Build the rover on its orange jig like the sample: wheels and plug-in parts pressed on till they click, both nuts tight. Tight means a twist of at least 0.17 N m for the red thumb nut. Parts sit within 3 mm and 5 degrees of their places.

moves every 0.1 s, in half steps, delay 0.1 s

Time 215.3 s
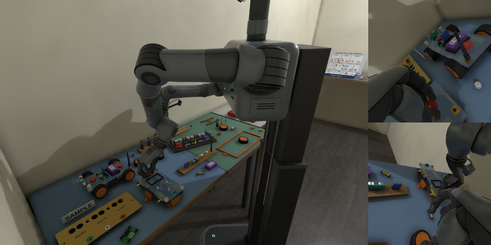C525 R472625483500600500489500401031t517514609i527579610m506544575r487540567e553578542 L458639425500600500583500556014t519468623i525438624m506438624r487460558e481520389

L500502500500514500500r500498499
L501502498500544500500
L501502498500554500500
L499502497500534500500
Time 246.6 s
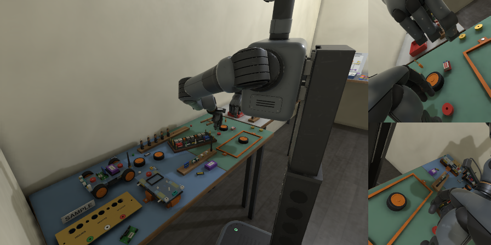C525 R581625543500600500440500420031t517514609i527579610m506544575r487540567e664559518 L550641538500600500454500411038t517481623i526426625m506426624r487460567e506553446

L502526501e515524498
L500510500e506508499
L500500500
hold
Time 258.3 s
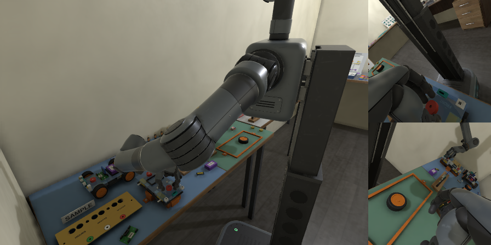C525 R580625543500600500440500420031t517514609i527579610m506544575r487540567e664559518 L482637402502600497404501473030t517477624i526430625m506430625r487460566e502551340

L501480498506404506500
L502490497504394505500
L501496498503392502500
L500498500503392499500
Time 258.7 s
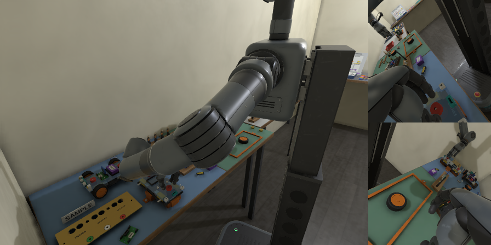C525 R581625543500600500440500420031t517514609i527579610m506544575r487540567e664559518 L482634402499600499436499423030t517477624i526430625m506430624r487460567e511542329

L499500502503416499500
L500500500502458501500
L500500500500488500500
L500502500500498500500
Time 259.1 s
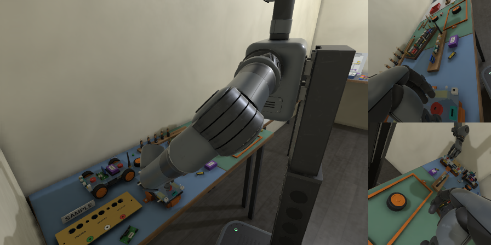C525 R581625543500600500440500420031t517514609i527579610m506544575r487540567e664559518 L483634402500600500489500401030t517477624i526430625m506430624r487460567e518532324

hold
L500500500
Lt500495500i499506500m500505500
hold
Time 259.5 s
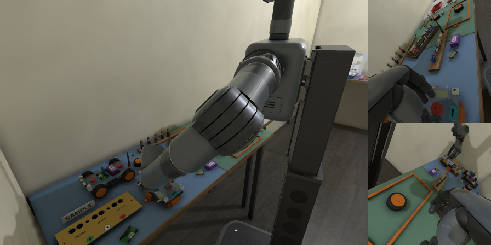C525 R580625543500600500440500420031t517514609i527579610m506544575r487540567e664559518 L482634402500600500490500401030t517477624i526430625m506430624r487460567e518532324

Lt500495500i499506500m500505500
Lt500496500m500504500
Lt500499500m500501500
Lt500491497i500506498m500505498r500500499
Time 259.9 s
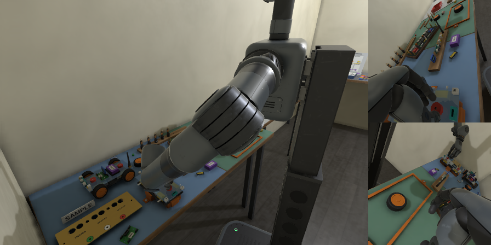C525 R580625543500600500440500420031t517514609i527579610m506544575r487540567e664559518 L482634402500600500490500401017t517470624i525437625m506437625r487460567e518532324

L500506500t500499500i500501500m500501500r500499500
L500518500t500494499i500503499m500503499r500500499
L500522500500526500500t501487496i499506498m500506498r500500497
L499512502500574500500t500502501i500498500m500499501r500500501e476554520
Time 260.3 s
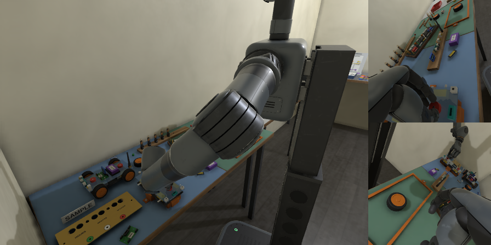C525 R581625543500600500440500420031t517514609i527579610m506544575r487540567e664559518 L482636402499600500488500401008t517465622i525441624m506440623r487459566e518534324

L499508497497606501500m500496503
L498508499497618501500t500507502i500496501m500494503r500500502
L498510499498620499500t499507502i500497501m500493503
L498510499498620499500t499508502i500499501m500492504
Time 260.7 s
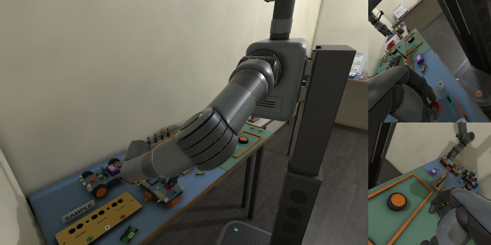C525 R581625543500600500440500420031t517514609i527579610m506544575r487540567e664559518 L482636402499600501423500437007t518464622i525438624m506443622r487459567e510544331

L497510501497620501500t498509502m500491504
L497510501497620501500t498509502m500490504
L497510501497620501500t498510502i500501499m500489504
L499510502497620501500t499504501m500488505
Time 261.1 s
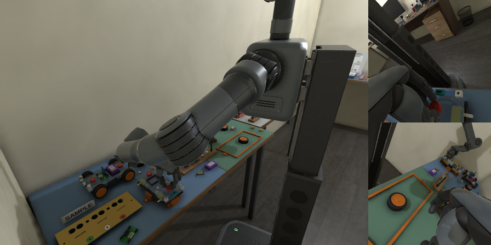C525 R581625543500600500440500420031t517514609i527579610m506544575r487540567e664559518 L482636402499600501402499519016t516472624i525437625m506442622r487459567e499551343

L500508500497620501500t500497500i500502499m500488506
L500508500497620501500t501495499m500487506
L500510500497620501500i500503499m500487506
L500510500499618502500m500487506
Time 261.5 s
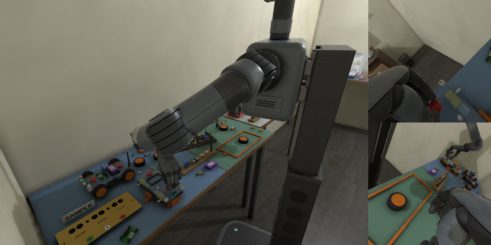C525 R581625543500600500440500420031t517514609i527579610m506544575r487540567e664559518 L482636403500600500452500588015t517470624i525437625m506440623r487459567e491551352

L501510498499592502500m500487507
L499512497500546500500i500502500m500487506
L498512496500514500500
Lm500486506
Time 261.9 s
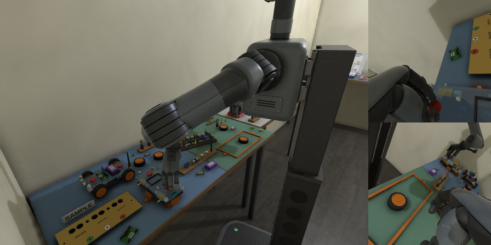C525 R581625543500600500440500420031t517514609i527579610m506544575r487540567e664559518 L482636403500600500503500600014t517469624i525438624m506439624r487459567e489547353

Li500502500
L499508497500488500500m500485506
L499490497502446501500
L499476494503404499500
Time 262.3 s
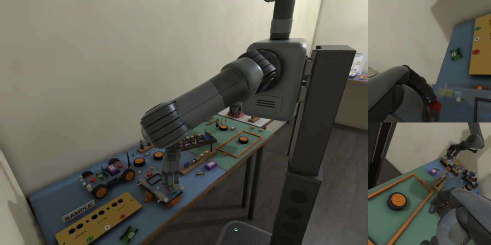C525 R581625543500600500440500420031t517514609i527579610m506544575r487540567e664559518 L482635403499600500496500600015t517469624i525438625m506437626r487459567e489548354

L498480496501384498500i500500499m500499500
L499492497501382498500i500499500m500510496
L501500498501382498500m500511495
L499502497500382500500m500507497
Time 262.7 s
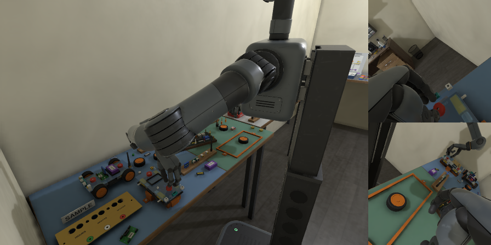C525 R580625543500600500440500420031t517514609i527579610m506544575r487540567e664559518 L482632403500600500423500564016t517469624i525439624m506433627r487459567e492550350

L499502497502380501500m500503499
L499502494503380499500
L500500496503382499500
L500500496503382499500
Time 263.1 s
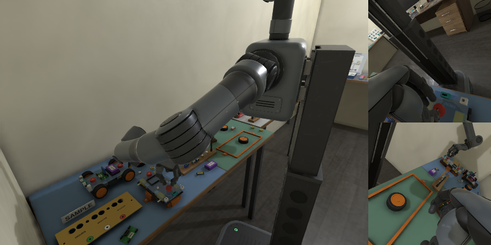C525 R580625543500600500440500420031t517514609i527579610m506544575r487540567e664559518 L482633402500600499402500481014t517469624i525438625m506438625r487459567e500548341

L501500498502382501500
L501504498502382501500
L503518499502382501500
L501530498502404501500
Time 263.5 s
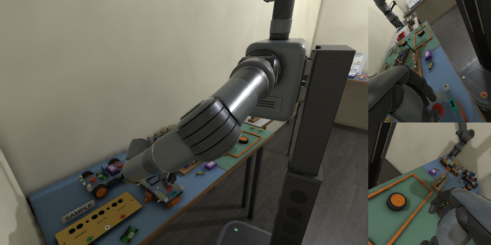C525 R580625543500600500440500420031t517514609i527579610m506544575r487540567e664559518 L482633402500600499452499412014t517469624i525438625m506438625r487459567e511538329

L500522500502488501500
L498510499501572503500
L498508499500612500500
L498508499498620499500m500496502
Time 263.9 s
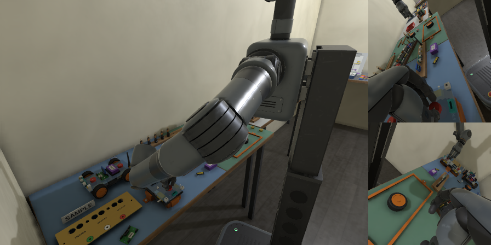C525 R581625543500600500440500420031t517514609i527579610m506544575r487540567e664559518 L482636402499600500446500416013t517469624i525438625m506441623r487459567e513539328

L500506500497622501500m500495503
L503504499496622502500
L503504499497622501500m500493504
L500504500497620501500
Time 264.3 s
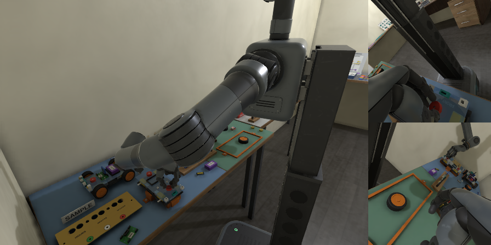C525 R581625543500600500440500420031t517514609i527579610m506544575r487540567e664559518 L482636402499600500401499488013t517469624i525438625m506442623r487459567e501549339

L500504500497620501500m500492504
L500504500497622501500m500491504
L502504501497622501500m500491505
L502504501499622502500m500490504
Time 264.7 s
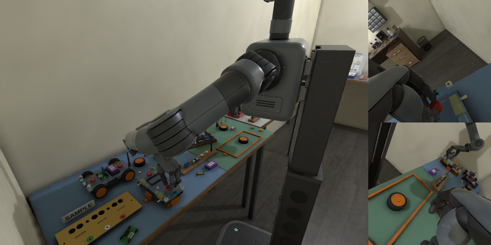C525 R581625543500600500440500420031t517514609i527579610m506544575r487540567e664559518 L482636403500600500427500569013t517469624i525438625m506440624r487459567e493551350

L503504499499620502500
L501500498497598501500m500490504
L499488497498514499500
L498476496500430500500
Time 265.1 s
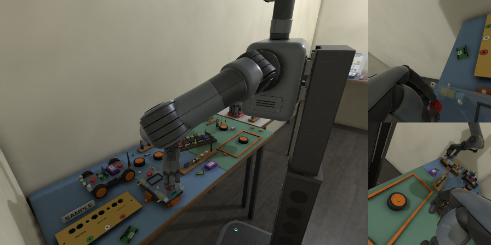C525 R581625543500600500440500420031t517514609i527579610m506544575r487540567e664559518 L483635403500600500491500600016t517469624i525438625m506434626r487459567e489548354

L496482495501390498500m500503499
L498494496501382498500m500507497
L499500497501382498500
L499502497501382498500
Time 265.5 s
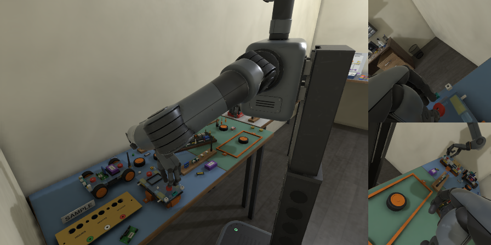C525 R580625543500600500440500420031t517514609i527579610m506544575r487540567e664559518 L482632403499600500422500563015t517469624i525438625m506436626r487459567e492549350

L499502497502382501500
L499502497502382501500
L501502498503382499500m500501500
L502502497503382499500
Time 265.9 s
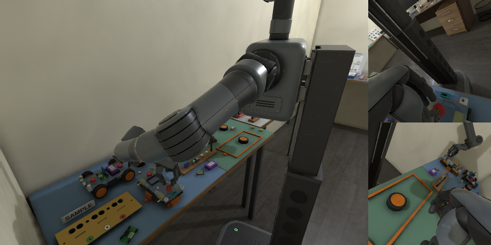C525 R580625543500600500440500420031t517514609i527579610m506544575r487540567e664559518 L482633402500600499402499480015t517469624i525438625m506437625r487459567e499547341

L502500497502384501500
L501504498502384501500
L502518501503382502500
L501530498502404501500
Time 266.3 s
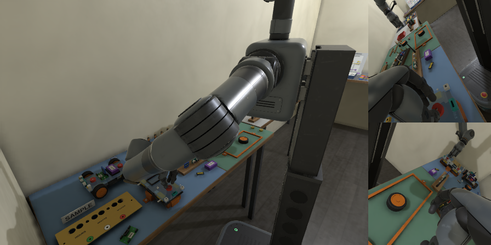C525 R580625543500600500440500420031t517514609i527579610m506544575r487540567e664559518 L482633402500600499452499412014t517469624i525438625m506438625r487459567e510537329

L501522498502490501500
L500512500501574503500
L500510500499614502500m500498501
L499508497497622501500m500496502
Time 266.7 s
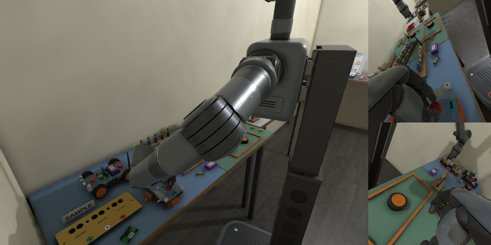C525 R581625543500600500440500420031t517514609i527579610m506544575r487540567e664559518 L482636402499600501446500416013t517469624i525438625m506441623r487459567e512538328

L501506498497622501500m500495503
L503506499497622501500m500494503
L503504499497622501500m500493504
L501504498497622501500m500492504
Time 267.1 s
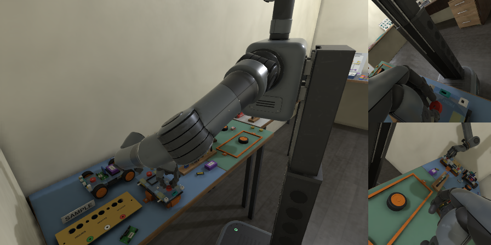C525 R581625543500600500440500420031t517514609i527579610m506544575r487540567e664559518 L482636403500600501401500488013t517469624i525438625m506442623r487459567e501548339

L500504500497622501500m500492504
L500504500499622502500m500491504
L503504499499622502500
L503504499497622501500m500491504
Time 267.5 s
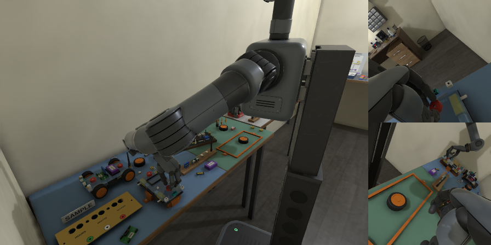C525 R581625543500600500440500420031t517514609i527579610m506544575r487540567e664559518 L482636403500600501427499568014t517469624i525438625m506440624r487459567e492550350

L501504498497622501500
L501504498499610502500
L501504498499568502500
Lm500492503
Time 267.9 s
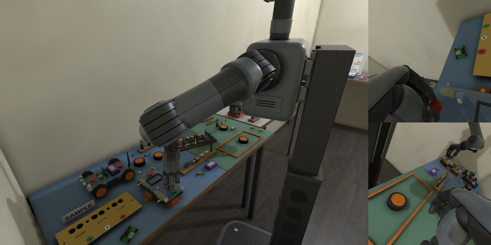C525 R581625543500600500440500420031t517514609i527579610m506544575r487540567e664559518 L483635403499600500498500600015t517469624i525437625m506438625r487459567e489547354

L498506499498506499500
Li500501499m500492503
L498504499
L499494497500468500500i500502499
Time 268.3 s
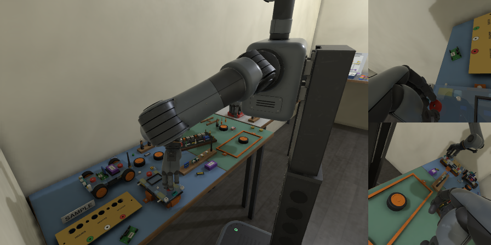C525 R581625543500600500440500420031t517514609i527579610m506544575r487540567e664559518 L483635403500600500502500600015t517469624i525437625m506438625r487459567e488546354

L499480497502420501500i500501500
L498480496503392499500m500502499
L498490496501384498500i500499501m500506498
L498498499501382498500m500506498
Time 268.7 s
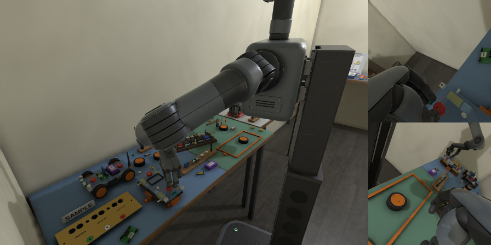C525 R580625543500600500440500420031t517514609i527579610m506544575r487540567e664559518 L482632403499600500445500584017t517469624i525438624m506433627r487459567e490547352

L499500497501382498500
L499502497500382500500m500502499
L499502497502382501500
L500502496503384499500
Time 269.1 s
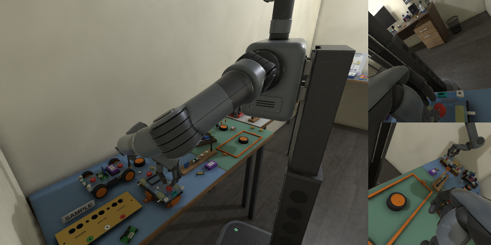C525 R580625543500600500440500420031t517514609i527579610m506544575r487540567e664559518 L482632403500600499401500511015t517469624i525437625m506438625r487459567e496548345

L500500496503384499500
L501500498502382501500
L501502498502382501500
L501514498502382501500
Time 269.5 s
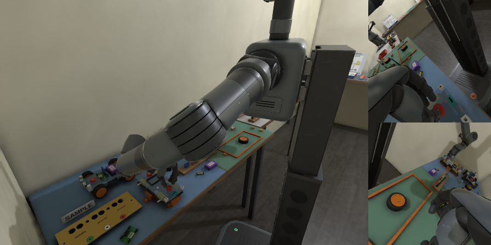C525 R580625543500600500440500420031t517514609i527579610m506544575r487540567e664559518 L482633402500600499428499431015t517469624i525437625m506438625r487459567e506541333

L501528498502386501500
L503526499502452501500
L503512499501546503500
L502506501501604503500
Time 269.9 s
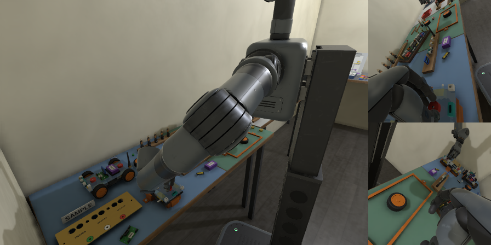C525 R581625543500600500440500420031t517514609i527579610m506544575r487540567e664559518 L482636402500600500472500404015t517469624i525437625m506438625r487459567e514534327

L499504502499620502500
L499502502499622502500i500501499
L501502503497622501500t499499500
L501502503497622501500i500502499
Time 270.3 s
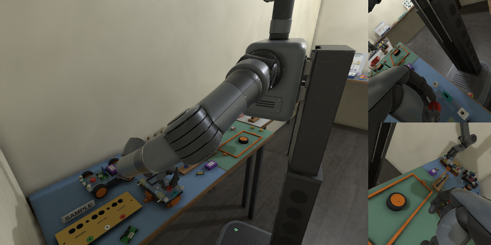C525 R580625543500600500440500420031t517514609i527579610m506544575r487540567e664559518 L482637402499600501409500458016t518470624i525437625m506438625r487459567e505544335

L501500503497624501500t499498499
L501500503497624501500i500502500
L501500506497622501500t498497499
L502500504497622501500
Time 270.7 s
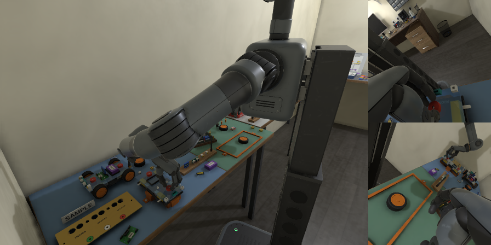C525 R580625543500600500440500420031t517514609i527579610m506544575r487540567e664559518 L482637402499600500410499543015t517469623i525437625m506438625r487459567e495550347

L501500503499622502500i500503499
L501498503499622502500t500499500
L501498503497618501500i500504499
L499488502498552499500
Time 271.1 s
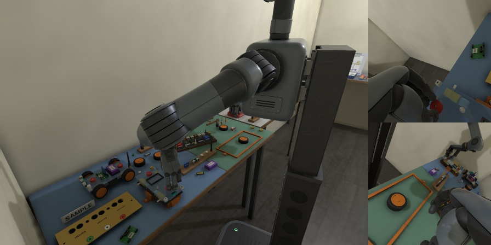C525 R581625543500600500440500420031t517514609i527579610m506544575r487540567e664559518 L483636403499600500475500597013t516467623i525437624m506438625r487459567e489548354

L498474499500458500500t501501501
L498478499500402500500i500501500
L497490498501386498500i500498500
L498500496501382498500i500498501
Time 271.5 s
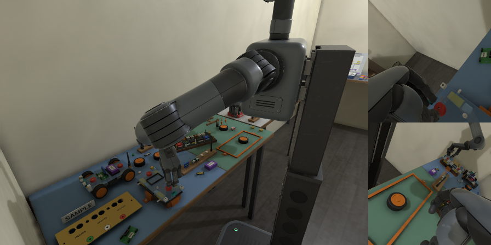C525 R581625543500600500440500420031t517514609i527579610m506544575r487540567e664559518 L482632403499600500445500584013t517468624i525440624m506438625r487459567e489547353

L499502497500382500500
L499502497502382501500
L500502496503382499500
L500502496503384499500
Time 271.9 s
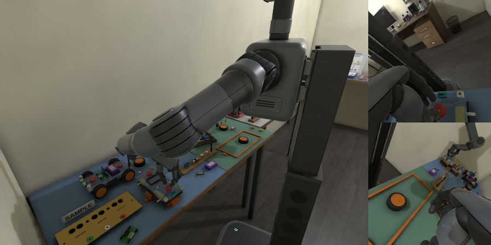C525 R580625543500600500440500420031t517514609i527579610m506544575r487540567e664559518 L482632403499600499401500511014t517468624i525438625m506438625r487459567e495548345

L502502497502384501500
L501502498502382501500
L501502498502382501500
L503512499502384501500
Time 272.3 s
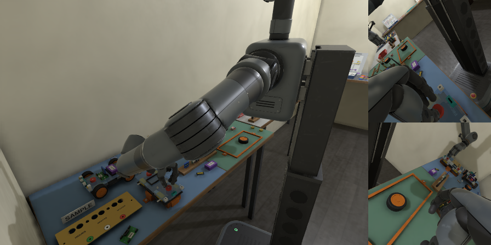C525 R580625543500600500440500420031t517514609i527579610m506544575r487540567e664559518 L482633402500600499428499430014t517468624i525438625m506438625r487459567e506540333

L503528499503386502500
L501526498502452501500
L503512499502546501500
L501506503501604503500
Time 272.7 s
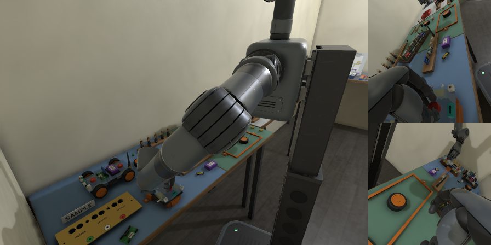C525 R581625543500600500440500420031t517514609i527579610m506544575r487540567e664559518 L482636402500600500472500404014t517468624i525438625m506438625r487459567e514533327

L499506502499620502500
L499504502497622501500t499499499i500500499
L501502503497622501500
L502502504499622502500t498499499
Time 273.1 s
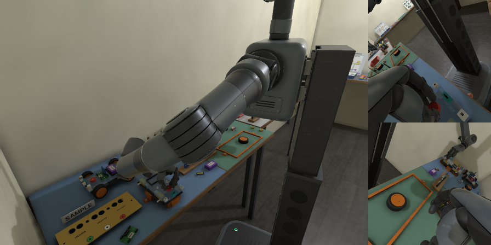C525 R580625543500600500440500420031t517514609i527579610m506544575r487540567e664559518 L482637402500600500409500458015t518469624i525438625m506438625r487459567e504544335

L502502504499622502500
L502502504497624501500
L502500504497624501500t498500500i500498501
L502500504497622501500t500495499i500501500m500503499r500500499
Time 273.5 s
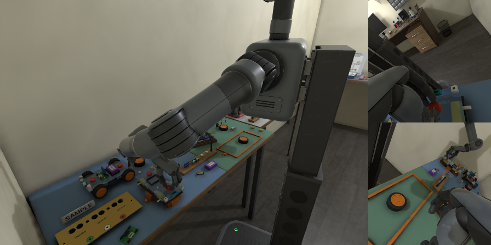C525 R580625543500600500440500420031t517514609i527579610m506544575r487540567e664559518 L482637402499600501410499543015t517469623i525437624m506438625r487459567e494549347

L502500504497622501500t501494499i500503499r500500497
L503500502497622501500i500504499m500503499
L502500501499620502500t500496499r500500497
L501500503499588502500t500496499i500503499r500500497
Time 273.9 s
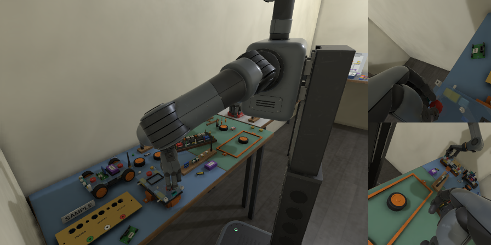C525 R581625543500600500440500420031t517514609i527579610m506544575r487540567e664559518 L483636403500600500475500597009t518465623i525437624m506441624r487459564e489548354

Li500504499r500500497
L499502502500512500500t500506501i500500501m500497501r500500499
Li500499501r500500505
L499502502m500497501
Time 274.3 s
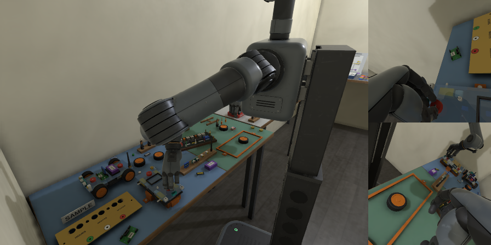C525 R581625543500600500440500420031t517514609i527579610m506544575r487540567e664559518 L483636403499600500503500600009t517465622i525439624m506440624r487459562e488546354

L499502502500500500500r500500504
L498492499500466500500i500499500
L498478499501418498500i500499500
L499478497501390498500
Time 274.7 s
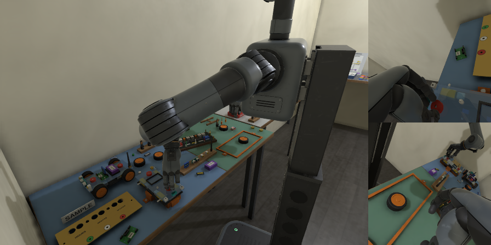C525 R581625543500600500440500420031t517514609i527579610m506544575r487540567e664559518 L483635403499600500485500599014t517469623i525438625m506438625r487460567e488546354

L498490496501384498500
L498500496501384498500
L499502497503382499500
L499502497502382501500
